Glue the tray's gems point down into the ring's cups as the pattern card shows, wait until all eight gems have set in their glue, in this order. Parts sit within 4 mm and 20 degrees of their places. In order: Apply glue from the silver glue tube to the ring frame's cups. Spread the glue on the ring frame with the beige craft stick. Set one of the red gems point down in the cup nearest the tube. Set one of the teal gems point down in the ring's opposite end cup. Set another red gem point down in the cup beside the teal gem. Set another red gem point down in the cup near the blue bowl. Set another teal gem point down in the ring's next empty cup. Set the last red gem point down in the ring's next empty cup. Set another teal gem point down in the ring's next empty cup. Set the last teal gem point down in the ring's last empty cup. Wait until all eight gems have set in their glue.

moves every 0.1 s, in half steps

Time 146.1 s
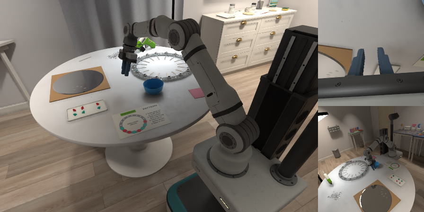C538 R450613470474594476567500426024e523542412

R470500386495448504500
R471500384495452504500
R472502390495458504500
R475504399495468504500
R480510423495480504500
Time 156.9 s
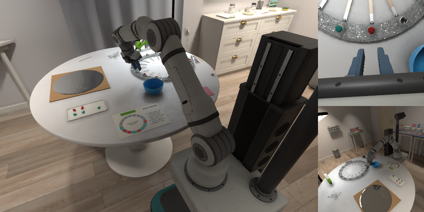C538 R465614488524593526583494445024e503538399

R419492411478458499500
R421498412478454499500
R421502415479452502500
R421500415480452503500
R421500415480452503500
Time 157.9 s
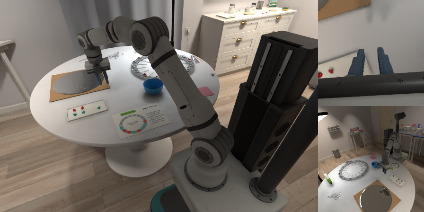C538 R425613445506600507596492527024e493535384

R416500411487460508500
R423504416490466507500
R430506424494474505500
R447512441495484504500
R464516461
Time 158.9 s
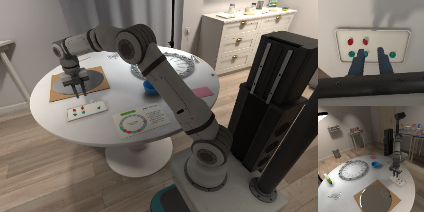C538 R404616422500600500585500552024e484538377

R491508496500498500500
R483516490499490502500
R478520486497470508500
R481516489497446515500
R484514491496426522500
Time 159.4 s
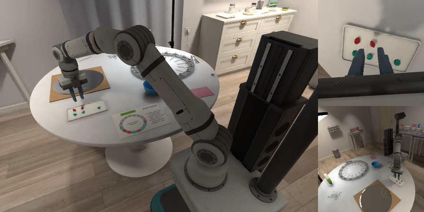C538 R400620420493600497568507573024e483539377

R484514491498414526500
R486512492502410528500
R484512491505410531500
R485514489509410532500
R484516491512412534500
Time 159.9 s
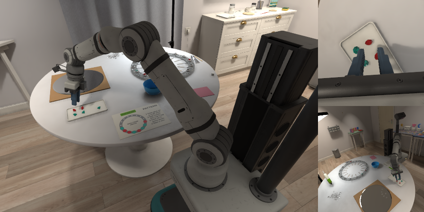C538 R396623418474596488495512599024e486536378

R484514491514422532500
R484516491514436528500
R485520489510460517500
R486522492504482508500
R491516496500496503500
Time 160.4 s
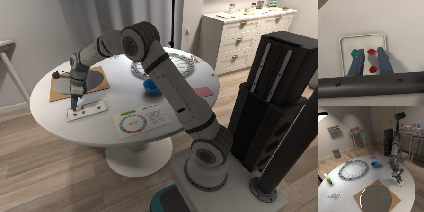C538 R393628416464591482457500590024e487537380

hold
hold
hold
hold
R500508500
R500514503
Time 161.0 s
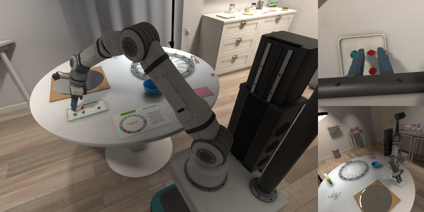C538 R393629415463591483457500590024e486537380

R500518503500502500500
R500514500
R501510498
R500508500
hold
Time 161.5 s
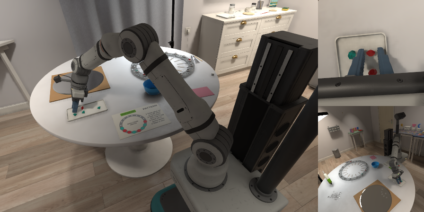C538 R393632416463591483458500591024e485538380

hold
R500500500500500500491
hold
hold
R500498500500500500496
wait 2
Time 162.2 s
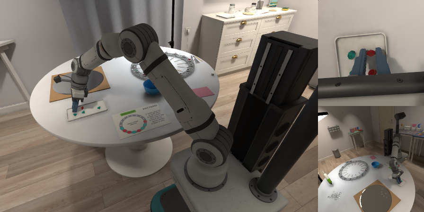C538 R393632416463591483458500591017e485538380

R500500500
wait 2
R503484502
R508464506500500497500
R521436515501502496500
R537422527500504490500
R563424549502506484500
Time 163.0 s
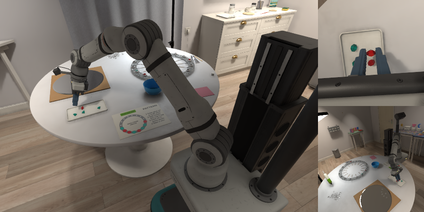C538 R397622419466592484459501591017e489535379

R585438567501508478500
R601466579503510475500
R606486582503512472500
R607500584504512471500
R607502584504512471500
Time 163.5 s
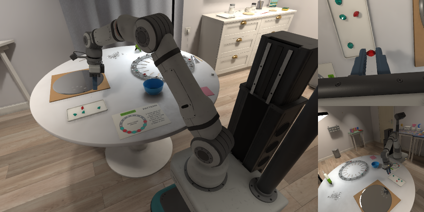C538 R420613437484598488468507595017e497532385

R607500584505512469500
R606502582506514468500
R605502584506514468500
R606502582508514469500
R607502584510514470500
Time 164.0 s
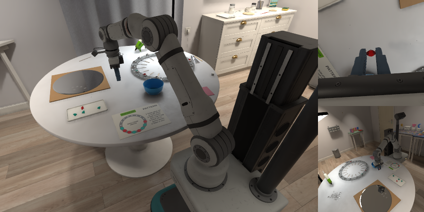C538 R447613458509599493481509598017e501535393

R607502584511512468500
R606502585510512470500
R606504585510512473500
R607508584509510477500
R604514581508508479500
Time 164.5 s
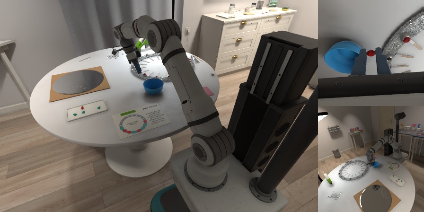C538 R471613477530595498493504600017e505540403

R590532571507506483500
R569548555505504486500
R541550532504502491500
R518542516
R506522505
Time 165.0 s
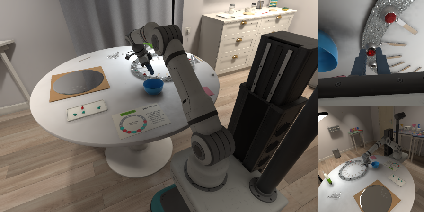C538 R489623491541591501497500600017e507546411

R502508501
R500500500
hold
hold
R510500500
R519502501
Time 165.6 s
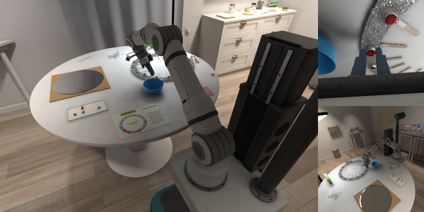C538 R490625491541591501497500600017e508546411

R524506501
R523508499
R516512499
R510512500
R504514501
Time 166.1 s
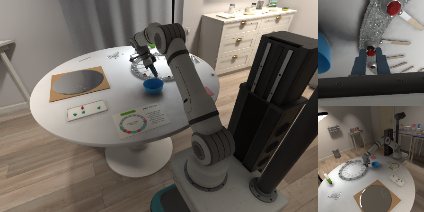C538 R494626491541591501497500600017e510545411

R502510501
R500506500
R500504500500500500510
R500502500500500500507
hold
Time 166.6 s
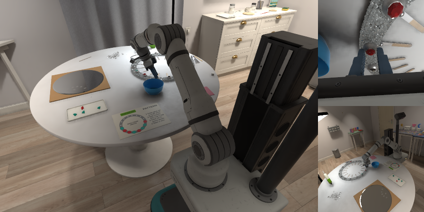C538 R495629491541591501497500600026e510546411

R500500500
hold
hold
R497484498
R493466492500502500500
